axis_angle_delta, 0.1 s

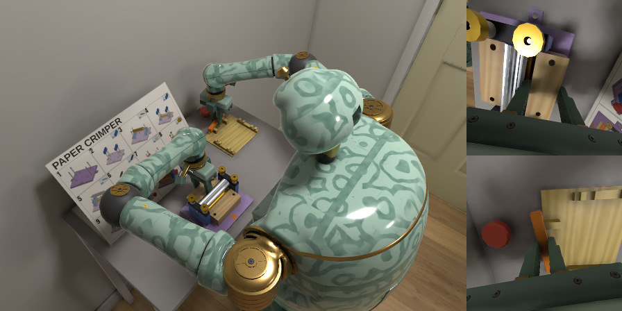R 596 -259 38, 0 0 -100, -99 -17 0, 14. L 422 14 53, -15 0 -99, 99 -1 -15, 43. Base. Camera -38 448 996, 39 -50 -78, -78 -62 1

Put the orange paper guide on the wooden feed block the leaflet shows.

right position: 0.0 0.0 0.0; rotation: -0.11 0.18 -0.98 0.1; gripper: 0.6
left position: 0.0 0.0 -0.1; rotation: -0.72 0.45 0.52 0.3; gripper: 3.2
